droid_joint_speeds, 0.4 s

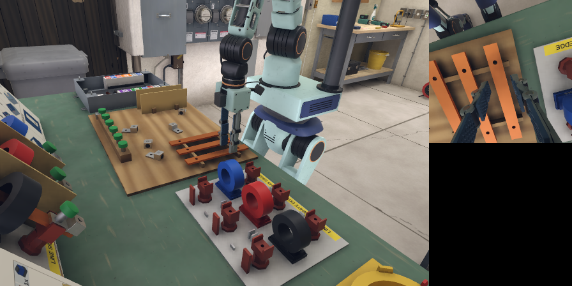R joints -20 20 -1 138 1 22 22, 327 107 59, -1 0 -100, 5 100 0, 41. Torso joints 412. Base. Camera 816 727 491, -50 -72 -48, -83 55 5

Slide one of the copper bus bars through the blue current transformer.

[0.00, 0.10, 0.00, 0.00, 0.00, -0.10, 0.00, 0.70, 0.000, 0.000, 0.000, 0.000]
